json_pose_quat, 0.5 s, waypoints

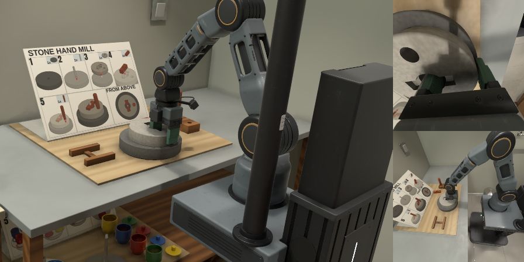R 451 -6 71, -1 0 -100, -100 -1 1, 65. Base. Camera -606 943 625, 65 -67 -35, -69 -72 10
{"arm": {"position": [0.451, -0.006, 0.071], "rotation": [0.003, 0.712, -0.702, -0.002], "gripper": 0.065}, "base": [0.000, 0.000, 0.000]}

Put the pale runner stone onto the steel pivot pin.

{"arm": {"position": [0.450, -0.006, 0.067], "rotation": [-0.002, 0.712, -0.702, -0.001], "gripper": 0.080}}
